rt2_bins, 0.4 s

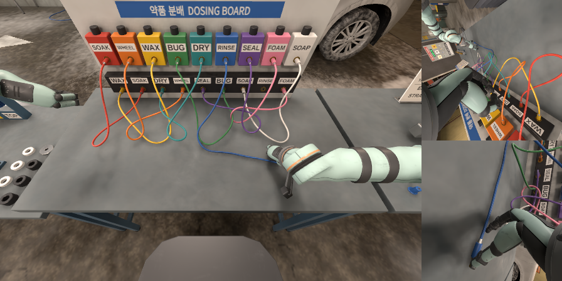R 413 -237 857, 19 -55 -81, 80 57 -19, 61, tips 13 -12 103, 17 51 105, 3 73 105. L 471 349 1076, 81 1 -59, 18 95 27, 0, tips 14 -31 91, 15 -47 91, 5 -37 62. Base. Head 0 45. Camera 155 1 1327, 58 0 -81, 0 -100 0

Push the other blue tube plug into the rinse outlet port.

0 143 133 144 115 125 117 56 128 128 128 128 127 127 128 128 128 128 128 128 128 128 128 255 128 128 128 128 128 128 128 128 128 128 128 128 128 128
